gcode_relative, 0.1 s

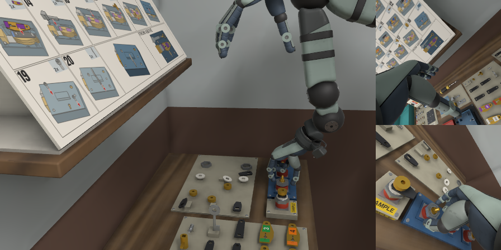R 391 -272 845, 0 0 -100, 92 -39 0, 24, tips 13 14 104, 13 65 105, 6 36 62, -8 34 55. L 487 22 1233, 0 0 -100, -100 0 0, 81, tips 13 10 103, 18 -89 104, 3 -89 105, -11 -90 102. Base. Camera 536 585 1320, 10 -93 -34, -99 -9 -6

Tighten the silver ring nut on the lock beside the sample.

T1 G91 G1 X1.0 Y0.1 Z-0.8 A0.1 B-0.2 C4.8 S24.1
